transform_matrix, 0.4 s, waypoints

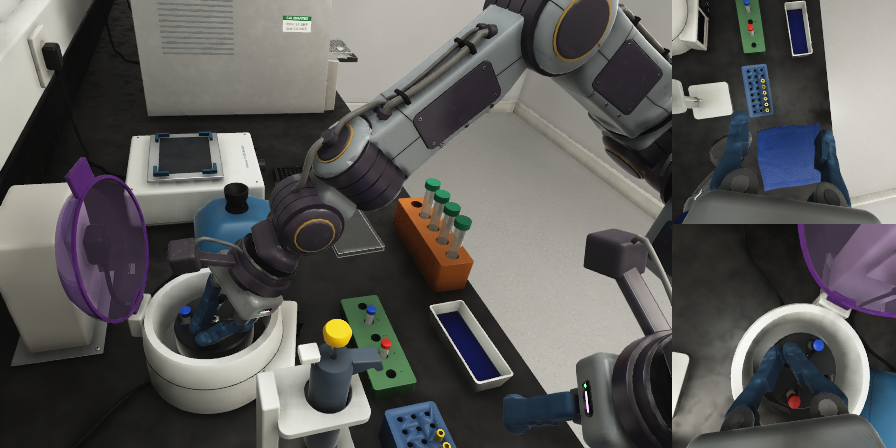R 574 -192 92, 57 -1 -82, 40 -87 29, 0. L 330 45 219, -15 -39 -91, -93 37 -1, 72. Camera 565 156 498, -27 -75 -60, -96 26 10
right matrix: 0.718 0.396 0.573 0.574 0.489 -0.872 -0.009 -0.192 0.496 0.287 -0.820 0.092; gripper: 0.000
left matrix: -0.338 -0.930 -0.145 0.330 -0.844 0.368 -0.390 0.045 0.416 -0.009 -0.909 0.219; gripper: 0.072

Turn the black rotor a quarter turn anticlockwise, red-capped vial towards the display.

right matrix: 0.717 0.400 0.570 0.542 0.492 -0.870 -0.008 -0.194 0.493 0.286 -0.821 0.162; gripper: 0.040
left matrix: -0.338 -0.930 -0.145 0.331 -0.844 0.368 -0.390 0.044 0.416 -0.010 -0.909 0.219
